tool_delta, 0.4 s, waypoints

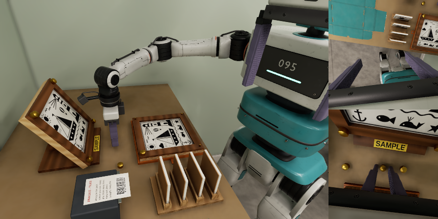R -167 505 568, 0 100 0, -24 0 97, 30. L 220 154 314, 0 100 0, -52 0 86, 128. Base. Camera 1391, 2 53 85, 100 -5 0

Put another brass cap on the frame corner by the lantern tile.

R500500510500500500500 L500500500 B500500500
